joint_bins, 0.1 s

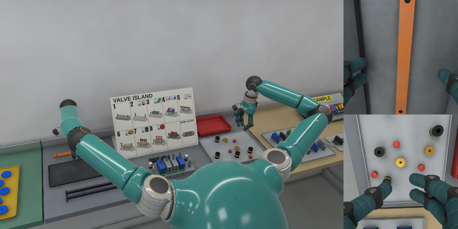R joints 117 98 -72 113 110 -98 43, 435 -335 156, 0 0 -100, 100 1 0, 22, tips 0 -20 145, 12 19 146, -12 19 147. L joints 120 68 -113 49 -59 79 0, 630 450 33, -1 0 -100, 100 0 -1, 94, tips 0 58 146, 12 -53 147, -12 -53 147. Torso joints 393. Base. Camera -485 438 982, 76 -32 -57, -35 -94 7

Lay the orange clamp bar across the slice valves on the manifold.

128 128 128 128 128 128 128 45 128 128 128 128 128 128 128 128 128 127 128 128 128 128 127 128 159 128 127 127 128 131 126 128 131 125 128 128 128 128
